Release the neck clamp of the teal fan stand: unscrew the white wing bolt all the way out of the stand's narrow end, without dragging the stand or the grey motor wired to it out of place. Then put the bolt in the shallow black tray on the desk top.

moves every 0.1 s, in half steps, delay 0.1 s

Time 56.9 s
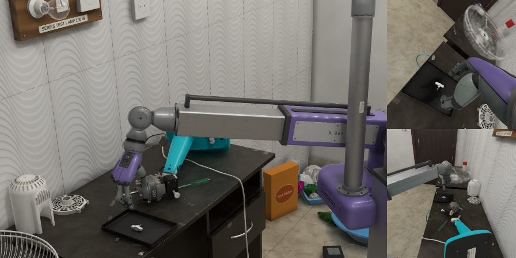C521 R451690619515597519443524422056t515512622i524584623m506583623r491531577l482531568e481637637

hold
R502498500
Rl500501501
hold
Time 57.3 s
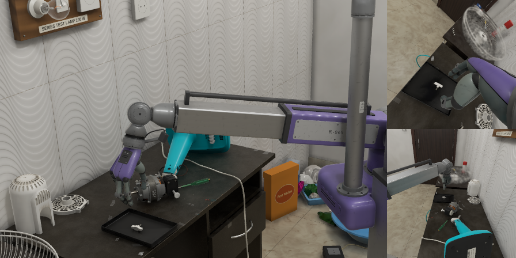C521 R450688619515597519443524422057t515512622i524584623m506584623r491532578l482532570e481637637

hold
hold
hold
hold
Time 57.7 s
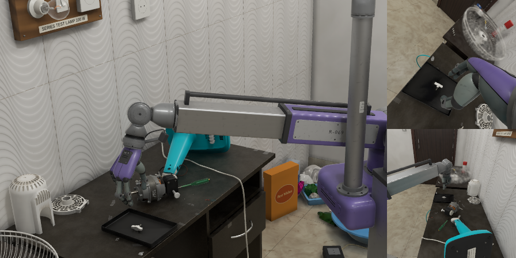C521 R450688619515597519443524422057t515512622i524584623m506584623r491532579l482532570e481637637

hold
hold
hold
hold
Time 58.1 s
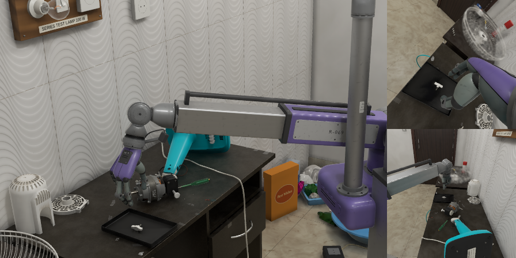C521 R450688619515597519443524422057t515512622i524584623m506584623r491532579l482532570e481637637

done
